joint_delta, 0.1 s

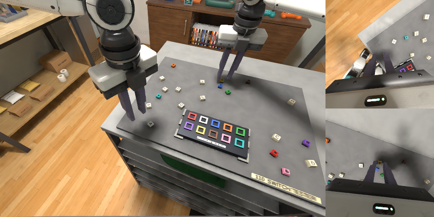R joints 101 29 -104 62 102 -86 44, 592 -235 50, 0 0 -100, -21 -98 0, 26. L joints 122 24 -114 110 116 -73 118, 390 73 84, 0 0 -100, 68 -74 0, 26. Torso joints 350. Base. Head 0 52. Camera 145 0 412, 62 0 -79, 0 -100 0

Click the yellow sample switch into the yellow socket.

R489500499502494510502500 L500500500499500500499500 B500500500
